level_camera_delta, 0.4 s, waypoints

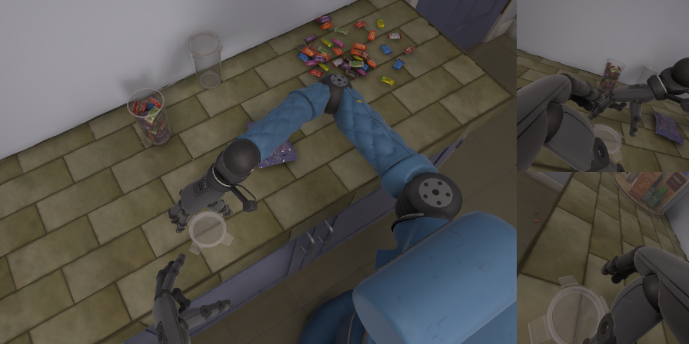R -128 859 336, 2 100 -5, -97 0 -24, 96, tips 17 -13 122, 29 106 123, 6 106 125, -13 41 67. L -106 748 162, 50 52 69, 77 9 -63, 96, tips 17 13 122, 29 -106 123, 6 -107 125, -13 -40 67. Camera 1669, 0 88 47, 100 0 0

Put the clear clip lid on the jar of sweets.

R502541491505493505500t500500500i500500500m500500500r500500500 L499500500500500501500t500500500i500500500m500499500r500500499
